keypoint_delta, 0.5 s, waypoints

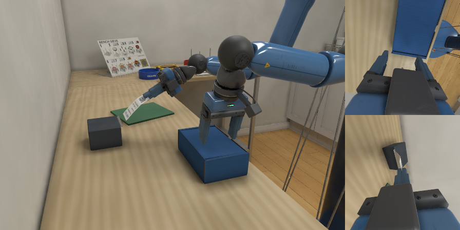R -95 272 915, -84 47 -28, -44 -88 -15, 0. L 116 292 620, -8 97 23, 95 0 31, 76. Base. Camera 432, 0 35 94, 100 1 0

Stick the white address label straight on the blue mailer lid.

R694507447491484497491474498 L501500500 B500500500
